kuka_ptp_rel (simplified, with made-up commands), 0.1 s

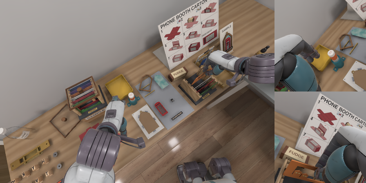R joints 148 37 -98 127 63 -74 84, 654 31 191, 11 6 -99, 96 23 12, 0, tips 21 48 153, 25 65 155, 9 56 79. L joints 20 71 58 135 85 -100 29, 469 476 240, 0 0 -100, -100 0 0, 119, tips 21 14 152, 30 -130 154, 6 -130 154. Torso joints 281. Base. Camera 346 375 790, 39 4 -92, -13 -99 -10

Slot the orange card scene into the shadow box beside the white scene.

R: PTP_REL {A1 -0.16, A2 0.03, A3 -0.07, A4 0.08, A5 -0.23, A6 0.01, A7 0.08}
